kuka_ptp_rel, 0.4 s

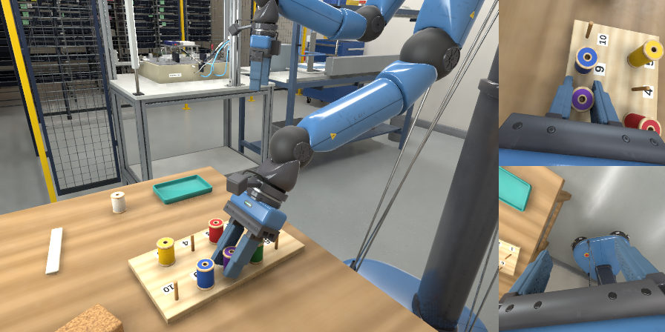R joints -34 29 80 0 -105 -146, 520 84 251, 4 3 -100, 0 -100 -3, 94. L joints 41 10 60 -11 -35 -161, 454 569 34, 36 46 -81, 79 -62 1, 29. Torso joints 845. Camera 315 986 409, 22 -89 -41, -97 -26 3

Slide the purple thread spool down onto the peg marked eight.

R: PTP_REL {A1 0.01, A2 -0.05, A3 0.10, A4 0.00, A5 -0.03, A6 -0.01}
L: PTP_REL {A1 -0.01, A2 -0.06, A3 0.11, A4 0.00, A5 -0.03, A6 0.00}
L: GRIP(41.7)
